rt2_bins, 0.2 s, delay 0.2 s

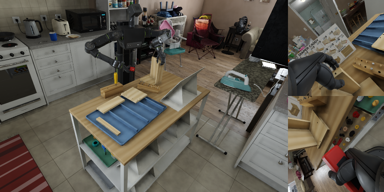R 335 -122 870, -5 100 8, 43 9 -90, 7, tips 18 24 101, 14 49 100, 4 38 96, -12 42 98, -26 53 92. L 634 -17 1030, 2 -12 -99, -99 -14 -1, 36, tips 12 -15 105, 19 -63 105, 5 -64 105, -8 -34 55, -18 -33 50. Base. Camera 1744 -946 1646, -67 47 -57, 53 84 7

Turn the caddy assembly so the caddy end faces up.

0 128 128 128 128 128 128 255 128 128 128 128 128 128 128 128 128 128 128 128 128 128 128 128 128 126 128 128 128 141 128 128 128 128 128 128 128 128 128 128 128 128 128 128 128 128 128 128
